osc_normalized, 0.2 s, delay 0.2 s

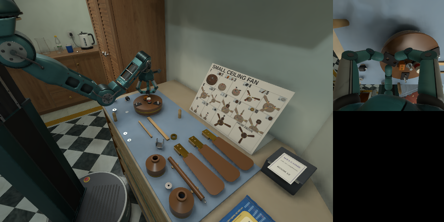R 468 325 86, 0 0 -100, -2 -100 0, 30, tips 0 -21 135, 21 12 136, -21 12 137. Base. Camera 536 -562 566, 4 81 -58, 100 -7 -2

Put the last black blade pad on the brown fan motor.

[0.001, 0.001, -0.010, 0.000, 0.000, 0.000, 0.80, 0.000, 0.000, 0.000, 0.000, 0.000, 0.000, 0.000, -0.006, 0.000, 0.000, 0.000, 0.000]
